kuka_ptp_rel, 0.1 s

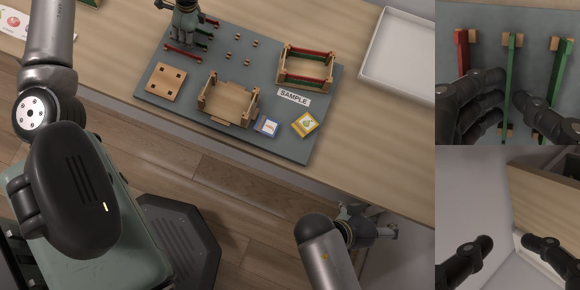R joints 127 45 -128 133 -74 -40 41, 574 -283 236, 76 -22 -62, -37 63 -68, 27, tips 0 -23 145, 23 102 129, 0 21 146, -23 102 129. L joints 110 63 -130 93 -70 13 -27, 482 449 53, -8 -6 -99, 81 58 -10, 7, tips 0 14 144, 23 -10 147, 0 -10 147, -23 -10 147. Torso joints 728. Base. Camera 204 -191 1235, 15 25 -96, 86 -52 0

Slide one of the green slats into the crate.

R: PTP_REL {A1 0.00, A2 0.02, A3 0.00, A4 -0.02, A5 0.02, A6 0.01, A7 -0.05}
R: GRIP(26.8)
L: GRIP(0.5)
L: SET_index({index_x 0.0, index_y 1.2, index_z 0.1})
L: SET_middle({middle_x 0.0, middle_y 1.3, middle_z 0.1})
L: SET_ring({ring_x 0.0, ring_y 1.3, ring_z 0.1})
